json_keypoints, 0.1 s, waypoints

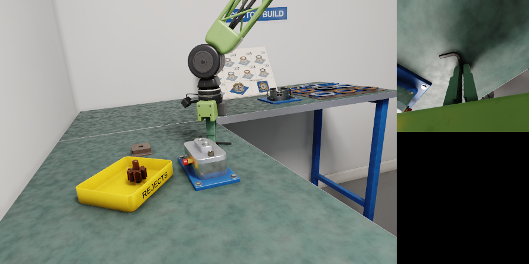R 929 -159 -4, 0 0 -100, -20 -98 0, 6. Base. Camera 886 571 260, 11 -95 -29, -99 -9 -8
{"arm": {"points": [929.2, -158.2, 115.7, 931.9, -146.0, -4.4, 926.6, -171.2, -4.3]}, "base": [0.0, 0.0, 0.000]}

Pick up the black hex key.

{"arm": {"points": [929.3, -157.1, 153.1, 931.5, -147.8, 33.0, 927.4, -167.4, 33.1]}, "base": [-0.1, 0.2, 0.001]}
